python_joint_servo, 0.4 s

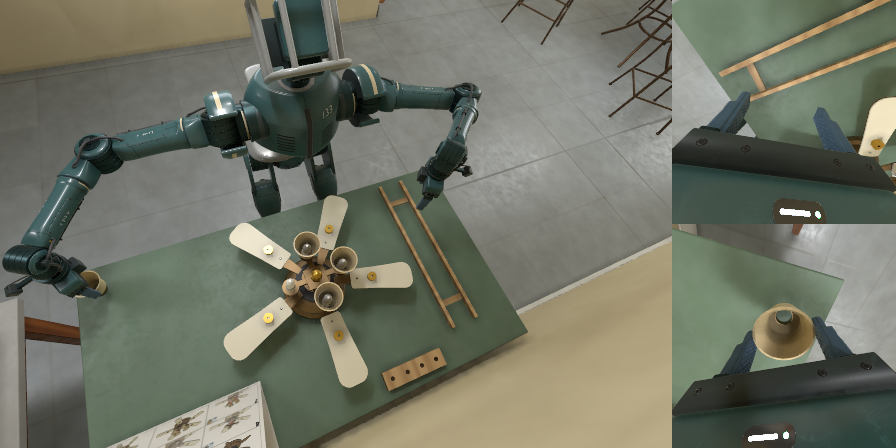R joints 119 97 -117 67 -94 90 33, 287 -704 93, 0 0 -100, -89 -46 0, 75. L joints 99 70 -84 119 100 -102 -75, 376 304 196, 0 0 -100, 83 -56 0, 88. Torso joints 324. Base. Camera 715 -228 1024, -36 25 -90, 37 92 11
right.servo_j([2.080, 1.698, -2.042, 1.169, -1.642, 1.577, 0.574])
right.gripper.move(0.075)
left.servo_j([1.732, 1.230, -1.462, 2.070, 1.748, -1.773, -1.309])
left.gripper.move(0.088)
torso.move(0.324)
base.move(0.000, 0.000, 0.000)

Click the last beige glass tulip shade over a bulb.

right.servo_j([2.073, 1.702, -1.933, 1.447, -1.652, 1.699, 0.839])
right.gripper.move(0.065)
